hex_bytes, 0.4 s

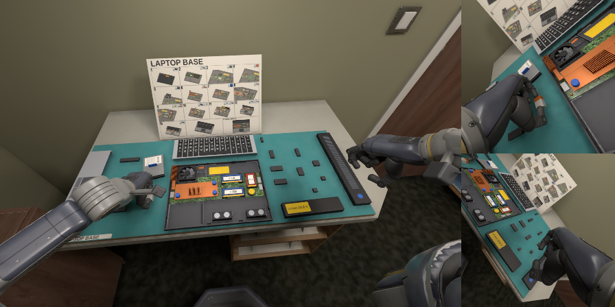R 314 389 270, 0 100 0, -50 0 86, 13, tips 17 27 106, 17 66 108, 6 43 74, -10 40 66, -22 39 60. L -254 557 301, 0 100 0, 9 0 -100, 13, tips 18 -27 107, 17 -65 108, 7 -44 67, -10 -40 59, -21 -40 54. Base. Camera 1429, 0 76 65, 100 0 0

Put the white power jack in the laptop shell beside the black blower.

800800800800800800DDE80080080080080080080080080080080080080080080082C7EE6B5800800800FFF8008008008008008008007FF7D08017FA7EF7F97F17E4800800800
